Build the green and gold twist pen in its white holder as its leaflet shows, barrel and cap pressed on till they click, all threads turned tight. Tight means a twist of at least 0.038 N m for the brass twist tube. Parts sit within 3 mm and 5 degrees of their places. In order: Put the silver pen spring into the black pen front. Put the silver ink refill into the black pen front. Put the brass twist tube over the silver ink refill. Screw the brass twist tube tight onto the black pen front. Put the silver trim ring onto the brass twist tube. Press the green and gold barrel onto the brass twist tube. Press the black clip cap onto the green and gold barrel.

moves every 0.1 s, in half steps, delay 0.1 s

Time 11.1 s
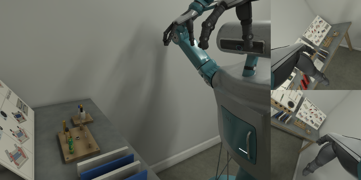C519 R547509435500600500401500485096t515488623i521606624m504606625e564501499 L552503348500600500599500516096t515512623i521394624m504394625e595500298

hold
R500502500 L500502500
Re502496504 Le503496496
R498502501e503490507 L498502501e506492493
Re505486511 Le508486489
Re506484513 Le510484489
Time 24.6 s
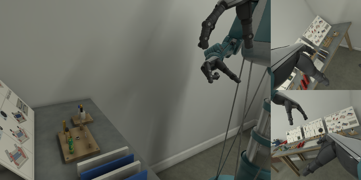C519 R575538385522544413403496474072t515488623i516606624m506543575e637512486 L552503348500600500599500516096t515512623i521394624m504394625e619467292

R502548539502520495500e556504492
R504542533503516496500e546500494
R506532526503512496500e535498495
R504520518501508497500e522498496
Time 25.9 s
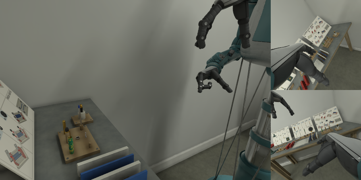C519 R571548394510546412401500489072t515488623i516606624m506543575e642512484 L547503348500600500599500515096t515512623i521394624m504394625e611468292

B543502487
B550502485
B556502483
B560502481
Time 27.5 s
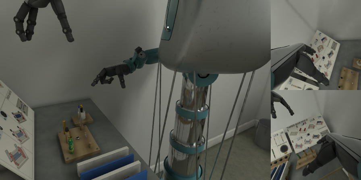C519 R470548402491546411401500510072t515488623i516606624m506543575e560512475 L437503363500600500600500493096t515512623i521394624m504394625e487468294

B520501494
B511500497
hold
hold
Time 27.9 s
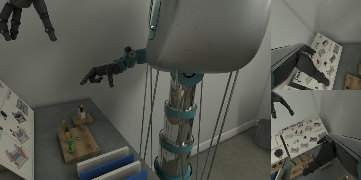C519 R462548404490546412401500512072t515488623i516606624m506543575e555512475 L429503365500600500600500491096t515512623i521394624m504394625e480468295

hold
hold
hold
R500500500
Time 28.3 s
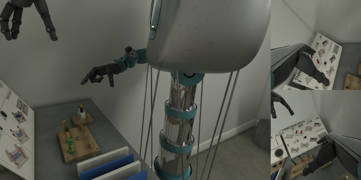C519 R463548404490546412401500512072t515488623i516606624m506543575e555512475 L429503365500600500600500492096t515512623i521394624m504394625e481468295

hold
hold
hold
hold
Li498500500m500512501
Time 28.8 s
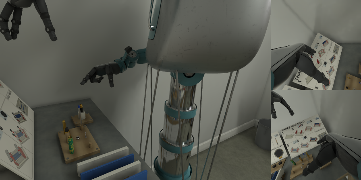C519 R463548404489546412401500512072t515488623i516606624m506543575e555512475 L429503365500600500600500492096t515512623i521394624m504394625e480468295

Li496500500m500543488
Li495500500m501558464
Lm502543455
Li498500500m502519466
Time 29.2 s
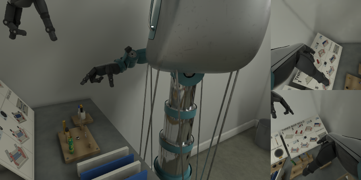C519 R463548404489546412401500512072t515488623i516606624m506543575e555512475 L429503365500600500600500492076t515512623i517395624m505447602e480468295

hold
Lm500502493
Lm500500496
R498502501t500505501i500496501 L504508500t500495501i500505501m500500497
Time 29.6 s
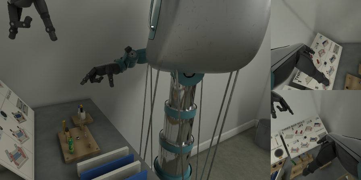C519 R463548404489546412401500512072t515488623i516606624m506543575e555512475 L429503365500600500600500492072t515512623i516394624m506457576e480468295

R496504502t500510501i500490501 L513522500500502500500t500490501i500510501
R491510504t500512501i500488501 L525544502500504500500t500488501i500512501
R486514504t500513500i500487500 L540570501500506500500t500489499i500513495
R483518506t500512500i500488500 L550588503500508500500t500489494i500512490
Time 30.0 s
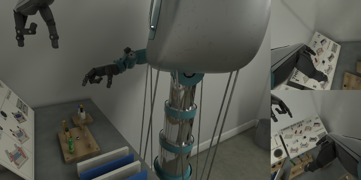C519 R461550404490546412401500512051t515501624i516592625m506543575e552513477 L434512365500600500599500489051t515499624i516410624m506457574e484471293

R481520507t500505500i500494500m500500499 L556596502500508500500t500492492i500506492
R479520507t500517499i500483499m500500497 L556598502500508500500i500502495
R480520509t500502500i500498500m500501500 L556598502502508499500t499498494i499500498e538530491
R482520508t500512499i500489499m500500499 L556596502502508499500t500497499i500503499m500500499
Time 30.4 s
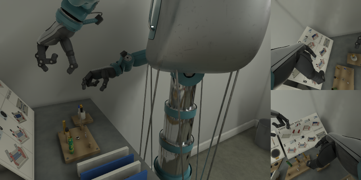C519 R457554406489546412401500512031t515515624i516577625m506544573e545512480 L446532366500600500599500483039t515491616i515417615m506457574e493479291

R481520507500502500500t500496500i500506500m500500502 L556594502500508500500t498499498i500500499m500499500
R484518508t500496500 L550584503500508500500t500500499m500499500
R487514506m500500501e476496511 L537562503500506500500m500500501
R491510504 L522538501500504500500
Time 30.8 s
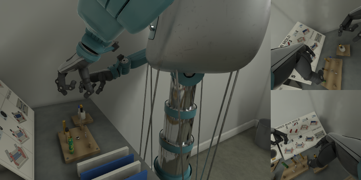C519 R453557407489545412401500513036t515511624i515582625m506544574e539511484 L456549366500600500598500478038t515490614i515417614m506456574e499485291

L509518500
R498500501
Lm500500499
hold
hold
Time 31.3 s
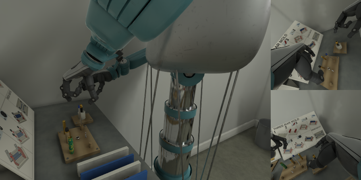C519 R453558407489545412401500513038t515510624i515583625m506544574e538511484 L457552366500600500597500477038t515490614i515417614m506456574e500486291

R496506502t500506500i500494500 L500512500t501495493i501505493
R494512505t500512500i500489500 L502530499t501489492i501511493
R488520508t500512500i500488500 L504556498t501488494i501512495
R485528511499502498500t500510500i500489500 L507574497t501490498i501510499e509520515
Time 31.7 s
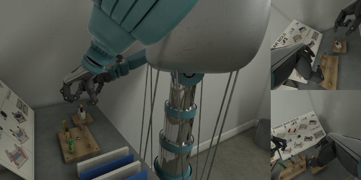C519 R452559408489545412401500513026t515518624i515575625m506544574e538511483 L457556366500600500597500477027t516482607i516425608m506456574e501487292

R484530512t500501500i500498500 L508586498500502500500t501490500i501511500
R484530512t501513497i501487497m500500498 L508588498t501493500i500505500
R486524509t500502500i500497500m500500499 L506582499i501505500
R491516504500502500500t500502501m500500501 L505570497i500501500
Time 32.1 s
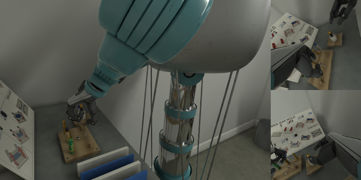C519 R448566411488545411401501513009t516529623i516563624m506544573e537513473 L459575366500600500597500476010t517471607i518436608m506456574e504494298

Rt500507499i500494499m500500499 L504550498t500501498i501506497m500500499
R499502503t500500501i500501501m500500501 L502530499t500502500i500501500m500500501
Ri499503501 L500512500t500499500i500501500m500500501
Ri499505501 L500504500t501493498i501505498m500500499
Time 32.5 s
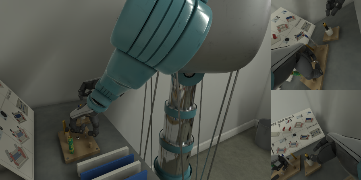C519 R448567411488545412401501514008t515530624i516563625m506543574e537513472 L459583366500600500597500476009t517471606i518439607m506457574e506497301

Rt500498500 Lt500499500i500500501m500499500
Lt500498500i500501500m499500500
Lt500501501i499497501m500500501
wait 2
Lt500496500i500504500
hold
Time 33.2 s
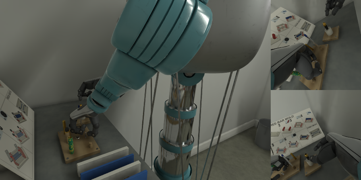C519 R448567411488545412401501514012t515527624i515566625m506544574e537513472 L459583366500600500597500476006t518468606i518438607m506456574e506497301

Lt500496500i501505500
hold
Lt500498500
Lt500501500
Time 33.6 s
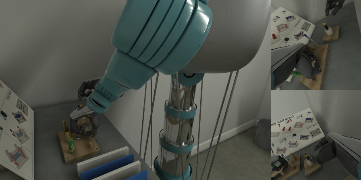C519 R448567411488545412401501514012t515527624i515566625m506544574e537513472 L459583366500600500597500476000t518464606i519444608m506456574e506497301

Li500501500m500500499
Lt500501500m499500500
Lm499500500
Lt500499500i500501500m500500499
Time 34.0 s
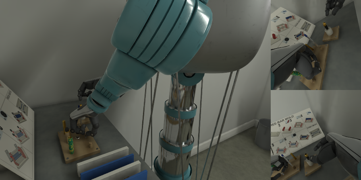C519 R448567411488545412401501514012t515527624i515566625m506544574e537513472 L459583366500600500597500476000t518464606i519444608m506456574e506497301

Lm501500500
Lm501500499
Lt500499499m500500498
hold
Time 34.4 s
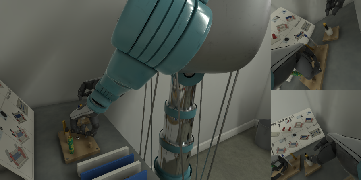C519 R448567411488545412401501514012t515527624i515566625m506544574e537513472 L459583366500600500597500476000t518464606i519445608m507456573e506497301

Lm500500498
Lt500499500i500501500
L500496500
L501490502500502500500
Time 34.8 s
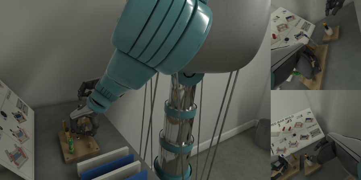C519 R448567411488545412401501514012t515527624i515566625m506544574e537513472 L459583366500600500597500476000t518463606i519445608m507456571e506497301

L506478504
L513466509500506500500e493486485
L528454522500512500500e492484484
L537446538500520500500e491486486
